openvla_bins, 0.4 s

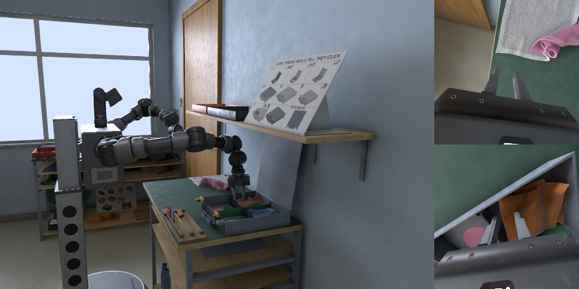R 113 277 1621, 4 98 17, 100 -6 6, 33. L -218 105 2072, 23 95 21, 34 12 -93, 30. Base. Camera 1381, 1 -99 -17

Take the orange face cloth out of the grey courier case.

129 134 129 128 128 130 76 128 128 128 128 128 128 69 128 128 128
